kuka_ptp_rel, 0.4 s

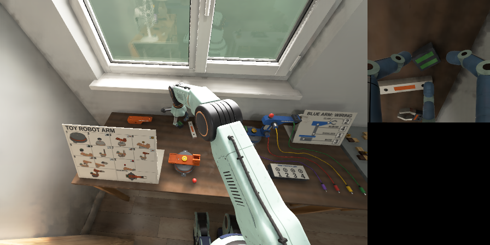R joints -25 56 53 -7 57 46, 602 280 61, 8 0 -100, 94 -32 8, 58, tips 0 -37 147, 32 19 146, -32 18 146. Torso joints 202. Base. Camera 52 215 724, 63 4 -78, 6 -100 0

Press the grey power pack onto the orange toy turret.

PTP_REL {A1 0.19, A2 3.38, A3 -1.98, A4 -0.07, A5 -1.42, A6 0.02}
